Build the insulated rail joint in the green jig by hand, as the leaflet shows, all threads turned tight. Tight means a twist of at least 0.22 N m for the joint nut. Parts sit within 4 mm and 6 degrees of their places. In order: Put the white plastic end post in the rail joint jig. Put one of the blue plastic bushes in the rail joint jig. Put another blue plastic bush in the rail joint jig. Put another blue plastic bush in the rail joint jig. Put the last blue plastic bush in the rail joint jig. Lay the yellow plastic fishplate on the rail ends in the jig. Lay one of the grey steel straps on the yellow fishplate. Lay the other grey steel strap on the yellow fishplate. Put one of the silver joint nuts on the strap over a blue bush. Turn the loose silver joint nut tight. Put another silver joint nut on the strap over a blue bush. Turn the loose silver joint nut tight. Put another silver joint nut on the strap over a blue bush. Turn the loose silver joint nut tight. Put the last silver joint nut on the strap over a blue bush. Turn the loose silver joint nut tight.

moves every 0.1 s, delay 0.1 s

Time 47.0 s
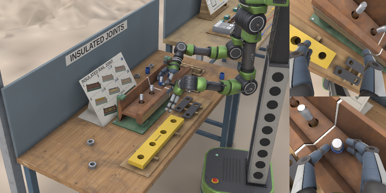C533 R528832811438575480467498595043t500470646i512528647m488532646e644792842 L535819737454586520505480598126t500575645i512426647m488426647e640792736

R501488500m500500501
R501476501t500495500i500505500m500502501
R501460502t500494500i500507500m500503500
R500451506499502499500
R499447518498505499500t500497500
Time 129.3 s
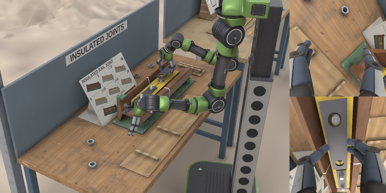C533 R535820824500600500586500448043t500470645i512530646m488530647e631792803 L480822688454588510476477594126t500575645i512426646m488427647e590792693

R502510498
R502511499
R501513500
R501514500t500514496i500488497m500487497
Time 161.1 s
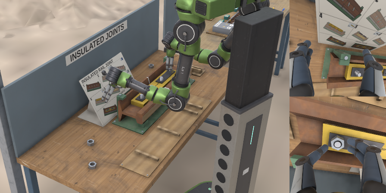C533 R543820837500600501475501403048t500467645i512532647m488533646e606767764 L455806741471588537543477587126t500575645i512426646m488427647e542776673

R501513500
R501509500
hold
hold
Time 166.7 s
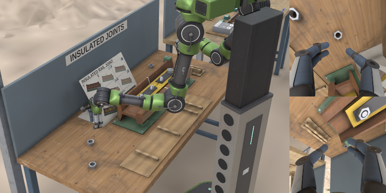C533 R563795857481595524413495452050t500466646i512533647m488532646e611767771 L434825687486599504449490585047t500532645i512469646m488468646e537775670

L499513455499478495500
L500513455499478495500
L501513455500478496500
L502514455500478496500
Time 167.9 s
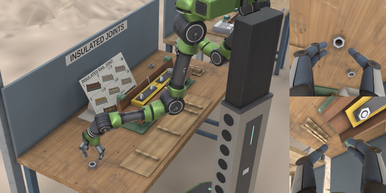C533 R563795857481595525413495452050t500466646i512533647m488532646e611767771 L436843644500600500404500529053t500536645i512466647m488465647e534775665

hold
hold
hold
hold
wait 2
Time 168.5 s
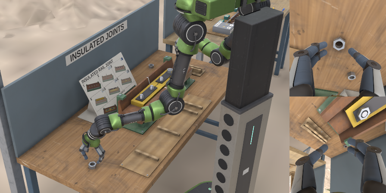C533 R563795857481595525413495452050t500466646i512533647m488532646e611767771 L436845644500600499404500529053t500536645i512466647m488465647e534775664

R502500500
hold
hold
R502499500
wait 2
L500505500
L498511500501501500500t500496500i500504500m500504500
L498517500t500497500i500503500m500502500
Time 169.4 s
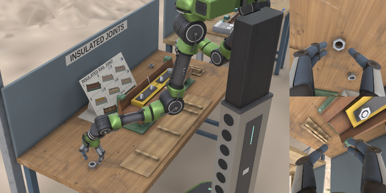C533 R563795857481595525413495452050t500466646i512533647m488532646e611767771 L436846644500600500404500529053t500536645i512466647m488465647e534775664

L499519499t500493499i500506499m500506499
L501518500t500498500i500502500m500502500
L501514500t500494499i500506499m500506499
L501509500t500501500i500499500m500500501
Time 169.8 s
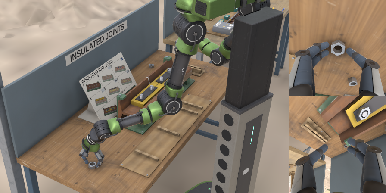C533 R563795857481595525413495452050t500466646i512533647m488532646e611767771 L435853644501600500404501530044t500531645i512470647m488470646e531774664

Lm500499500
Lt500503501
Lt500497501i500504500m500505500
Lm500505500
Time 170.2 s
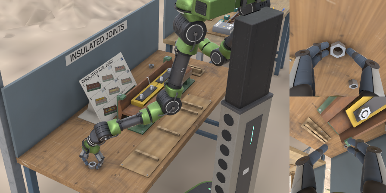C533 R563795857481595525413495452050t500466646i512533647m488532646e611767771 L435855644500600500404500530044t500531645i512470646m488470646e531774663

Lt500495500m500505500
Lt500495500i500505500m500505500
Lt500495500m500505500
Lt500499500i500504500m500501500
Lt500496498i500502499m500502499
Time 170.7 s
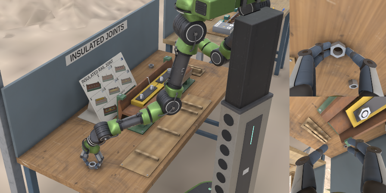C533 R563795857481595525413495452050t500466646i512533647m488532646e611767771 L435855644500600500404500530033t500526646i512476647m488476647e531774663

Lt500491497i500505498m500506498
Lt500486495i500509497m500510497
Lt500487496
Lm500511497
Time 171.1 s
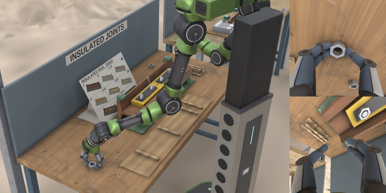C533 R563795857481595525413495452050t500466646i512533647m488532646e611767771 L435855644500600500404500530031t500524645i512476646m488476646e531774663

Li500510498
hold
hold
L504488500500500499500
L508476501499500498500
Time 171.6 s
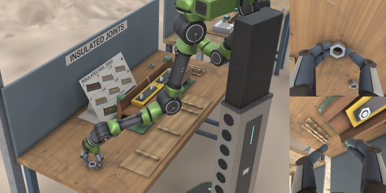C533 R563795857481595525413495452050t500466646i512533647m488532646e611767771 L435855644500600500404500530031t500524645i512476647m488476646e531774663

L517463504498501496500
L526455508498502493500
L532450514497502491500
L533448519496502491500
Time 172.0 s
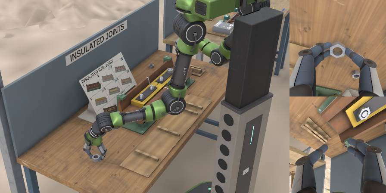C533 R563795857481595525413495452050t500466646i512533647m488532646e611767771 L441842646506600498405506531031t500524645i512476647m488476646e536775665

L532449526496503491500
L530451533496504492500
L527455540496506494500
L523459546497508496500
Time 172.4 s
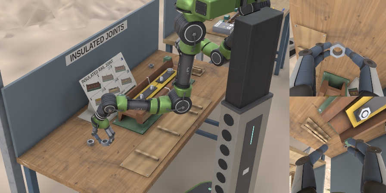C533 R563795857481595525413495452050t500466646i512533647m488532646e611767771 L453824655516598492408517534031t500524645i512476647m488476646e544776668

L520464552498510497500
L518469557499512498500
L517474560500515499500
L515479561501516500500
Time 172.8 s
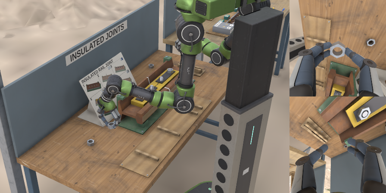C533 R563795857481595525413495452050t500466646i512533647m488532646e611767771 L459811674517598487413521545031t500524645i512476647m488476646e548776670

L515484563501517501500
L516488564502518501500
L517491564503519502500
L518493564504520502500
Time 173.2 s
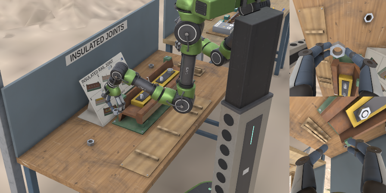C533 R563795857481595525413495452050t500466646i512533647m488532646e611767771 L465806696513598484425520563031t500524645i512476647m488476646e549776670

L520496564505520502500
L522498563505520501500
L525500562505519501500
L527501561505519501500
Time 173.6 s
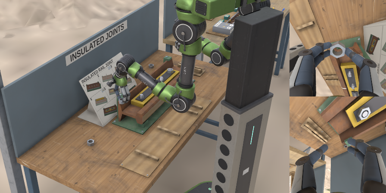C533 R564795857481595525413495452050t500466646i512533647m488532646e611767771 L472805719507599486442515580031t500524645i512476647m488476646e548776671

L530504560506520501500
L533506559506520501500
L536507557506519500500
L537509554506518500500
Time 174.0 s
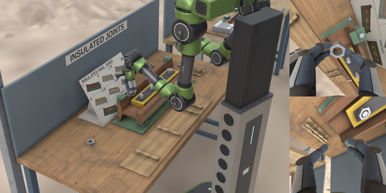C533 R563795857481595525413495452050t500466646i512533647m488532646e611767771 L482806740502600490462510592031t500524645i512476647m488476646e547776673

L536512548506517500500t500489497i500511496
L532515541505515500500
L523518528504510499500
L513519515
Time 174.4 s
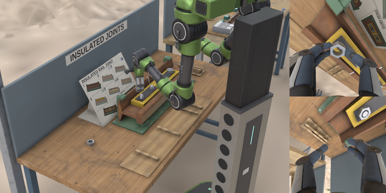C533 R564795857481595524413495452050t500466646i512533647m488532646e611767771 L494811757501600496481505598031t500524645i512477646m488476646e547776674

L506514505502502500500
L503506501501501500500
hold
hold
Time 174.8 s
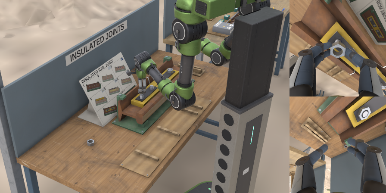C533 R564795857481595524413495452050t500466646i512533647m488532646e611767771 L497815760501600497484503599031t500524645i512477646m488476646e547776674

hold
L500504500501500500500
L500508499
L500511498501500499500
L500510499
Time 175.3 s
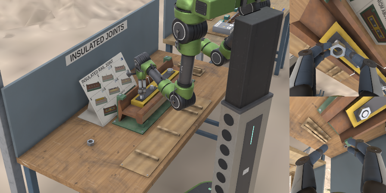C533 R564795857481595524413495452050t500466646i512533647m488532646e611767771 L496817760502600498484502599031t500524645i512477646m488476646e548776674

L500509499
L501507499
L501507499
L501506499500501500500
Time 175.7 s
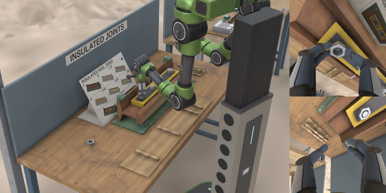C533 R564795857481595524413495452050t500466646i512533647m488532646e611767771 L496821760502600498484502599031t500524645i512477646m488476646e548776673

L501504500500508500500
L500501500500515501500
L500500500500520501500
L500500500500521500500
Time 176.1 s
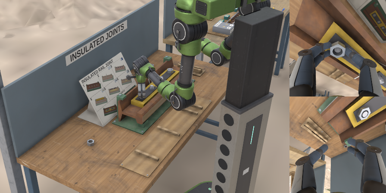C533 R564795857481595525413495452050t500466646i512533647m488532646e611767771 L496822760501600498496502600031t500524645i512476646m488476646e548776674

L500500500500515500500
hold
hold
hold
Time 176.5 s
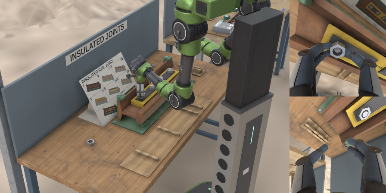C533 R564795857481595524413495452050t500466646i512533647m488532646e611767771 L496822760501600498512502599031t500524645i512476646m488476646e546776675

Lt500492498i500508498m500508498
Lt500497499i500503499m500503499
Lt500501500i500499500m500499500
Lt500502500i500498500m500498500
Lt500503500i500497500m500497500
Lt500504500i500496500m500496500
L501499499t500508500i500492500m500492500
Li500494500
